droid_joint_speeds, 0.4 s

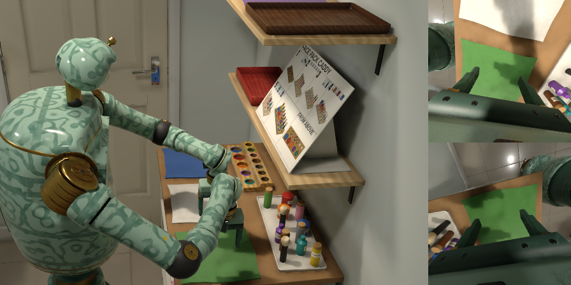R joints 58 18 -66 92 98 -123 15, 455 -65 901, 0 2 -100, -100 0 0, 85. L joints 58 23 -66 94 99 -124 14, 460 104 900, -1 2 -100, 100 0 -1, 85. Torso joints 373. Base. Camera 207 -1211 1896, 16 86 -48, 99 -16 4

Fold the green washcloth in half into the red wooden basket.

[-0.26, -0.06, 0.01, -0.29, -0.50, 0.42, -0.43, 0.45, -0.26, -0.09, 0.01, -0.28, -0.51, 0.39, -0.41, 0.46, 0.000, 0.000, 0.000, 0.000]
